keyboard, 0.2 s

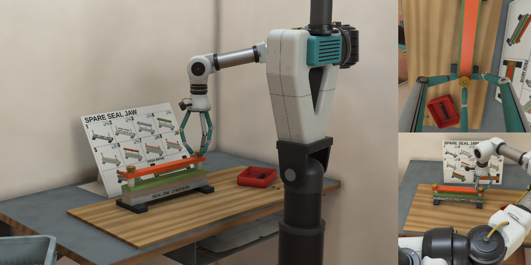R -1 524 2048, 0 100 0, -30 0 95, 36, tips 0 -25 200, 21 13 199, -21 12 199. Base. Camera 674, 0 22 98, 100 0 0

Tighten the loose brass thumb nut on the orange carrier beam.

> f1 q24 x1
